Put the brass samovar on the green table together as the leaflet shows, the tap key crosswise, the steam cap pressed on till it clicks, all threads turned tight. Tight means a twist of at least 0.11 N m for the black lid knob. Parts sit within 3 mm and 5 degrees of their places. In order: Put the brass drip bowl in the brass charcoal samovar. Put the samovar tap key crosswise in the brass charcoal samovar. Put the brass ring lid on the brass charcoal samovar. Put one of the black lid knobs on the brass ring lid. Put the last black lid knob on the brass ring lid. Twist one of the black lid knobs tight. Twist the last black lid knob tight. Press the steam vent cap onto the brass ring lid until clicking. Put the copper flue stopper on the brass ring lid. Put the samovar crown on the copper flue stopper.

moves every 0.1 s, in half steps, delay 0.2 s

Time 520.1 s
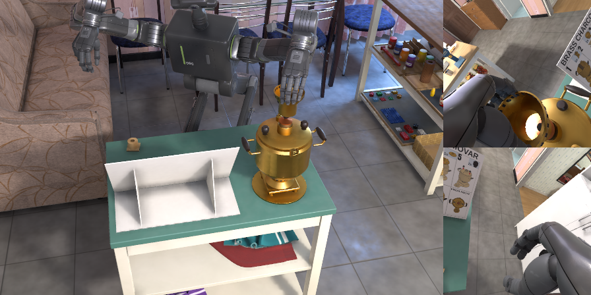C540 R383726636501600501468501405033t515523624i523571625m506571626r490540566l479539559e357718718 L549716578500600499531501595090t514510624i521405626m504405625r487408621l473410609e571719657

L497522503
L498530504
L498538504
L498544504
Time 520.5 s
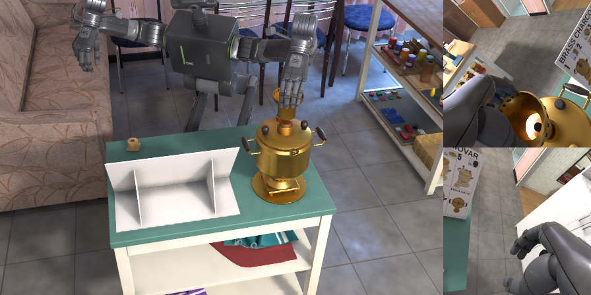C540 R383726636501600501468501405033t515523624i523571625m506571626r490540566l479539559e357718718 L549720578500600501531499595090t514510624i521405626m504405625r488408621l473410609e572722657

L500546503501500502500
L500540503
L500534503e518516509
L498526504
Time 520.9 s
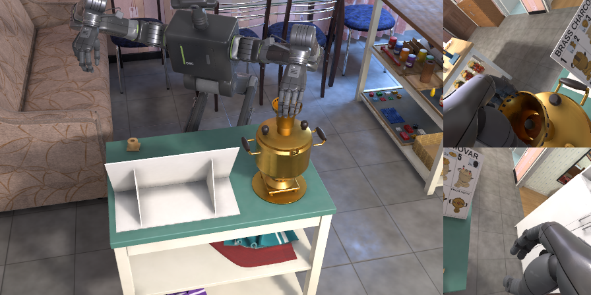C540 R383726636501600501468501405033t515523624i523571625m506571626r490540566l479539559e357718718 L549728578500600501531499595090t514510624i521405626m504405625r488408621l473410609e577728658

L498516504
hold
L500500503
hold
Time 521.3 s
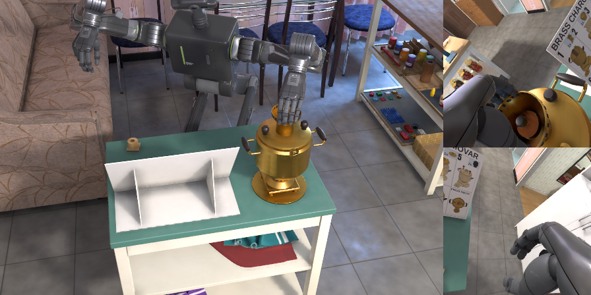C540 R383726636501600501468501405033t515523624i523571625m506571626r490540566l479539559e357719718 L549736578500600501531499595090t514510624i521405626m504405625r488408621l473410609e581731659

hold
L500496503
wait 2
Lt501475504i498513501r501505501
L500498503t501479504i498511501m500507500r501504501l500499500
Lt500492502i499504500m500503500r500502500
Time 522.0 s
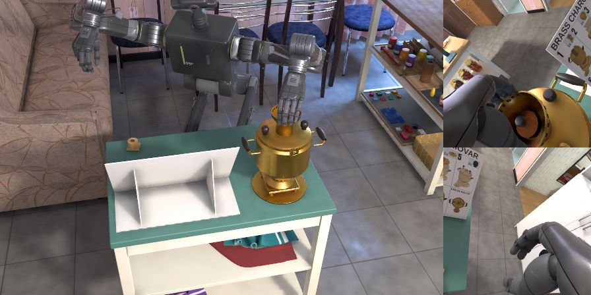C540 R383726636501600501468501405033t515523624i523571625m506571626r490540566l479539559e357719718 L549736578500600502531499595090t514510624i521405626m504405625r488408621l473410609e581732659

Lt499500500i501500500m500499500r500500499
Lt499501500i501499500r500498499
Lt499501499i500498500m500498500r500498500l500498499
Lt500501499i500498500m500498500r500497500
Lt500503498i500496500m500495500r500495500l500495498
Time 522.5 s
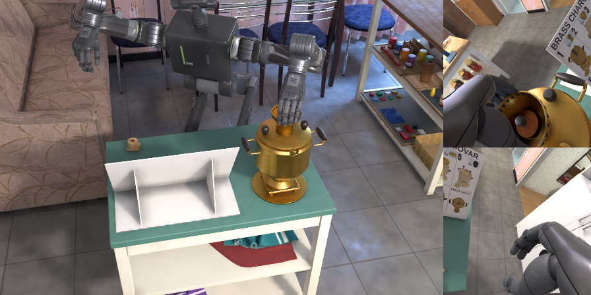C540 R383726636501600501468501405033t515523624i523571625m506571626r490540566l479539559e357719718 L549736578500600502531499595094t515513623i522404625m504404625r487407621l473410609e581732659

Lt500508496i500488497m500487498r500485499l499488494
Li500488496m500487497r500483497l499483491
Lt500503498m500491497
L497494503t500499500r500496498
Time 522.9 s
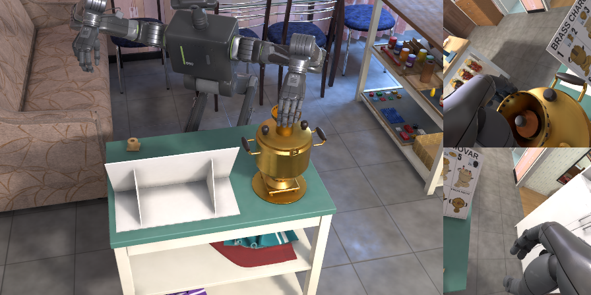C540 R383726636501600501468501405033t515523624i523571625m506571626r490540566l479539559e357719718 L549736578500600502531499595096t515518620i522394624m504394624r487395621l472400604e581732659

L497476503
L500450503
L500422503
L497404503
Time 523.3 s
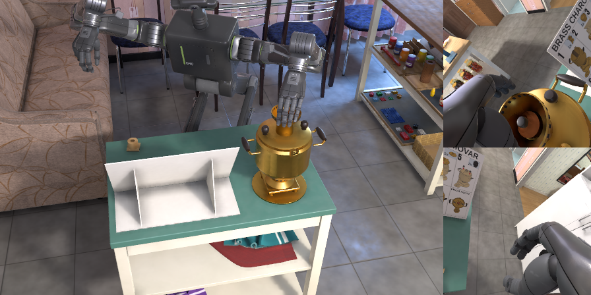C540 R383726636501600501468501405033t515523624i523571625m506571626r490540566l479539559e357719718 L549734578499600502531499595096t515518619i522389621m504388622r487388618l471390599e580731659

L495406504
L498420504
L498452504
L498480504
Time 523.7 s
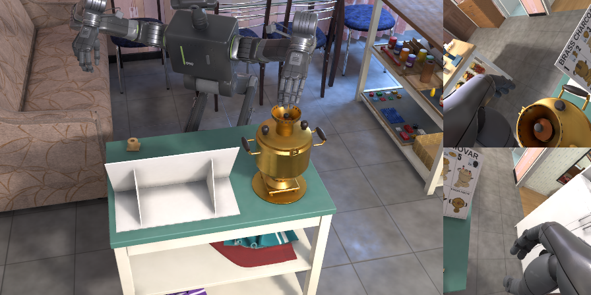C540 R383726636501600501468501405033t515523624i523571625m506571626r490540566l479539559e357719718 L548716578499600502531499595096t515518619i522389621m504388622r487388618l471390599e570720656

hold
L501498502
hold
hold
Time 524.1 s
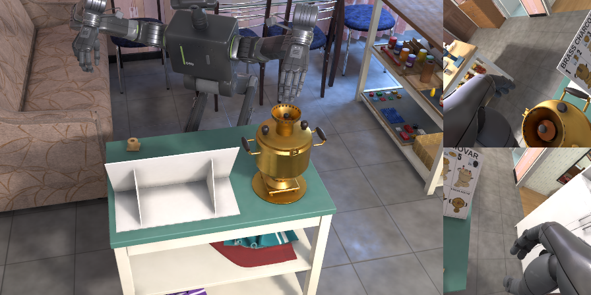C540 R383726636501600501468501405033t515523624i523571625m506571626r490540566l479539559e357719718 L548712578500600502531499595096t515518619i522389621m504388622r487387618l471390599e565715656

hold
hold
hold
hold
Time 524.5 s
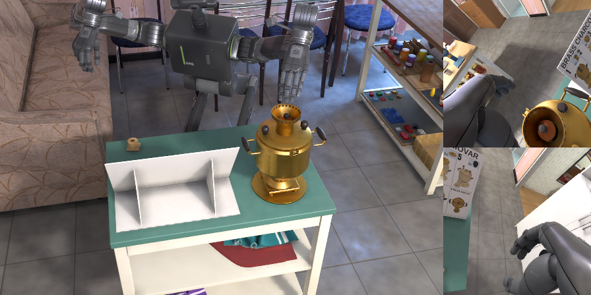C540 R383726636501600501468501405033t515523624i523571625m506571626r490540566l479539559e357719718 L549712578500600502531499595096t515518619i522389621m504388622r487387618l471390599e565715656

hold
hold
hold
hold
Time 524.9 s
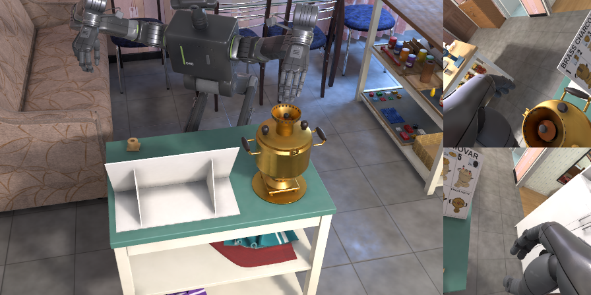C540 R383726636501600501468501405033t515523624i523571625m506571626r490540566l479539559e357719718 L549712578500600502531499595096t515518619i522389621m504388622r487387618l471390599e565715656

done
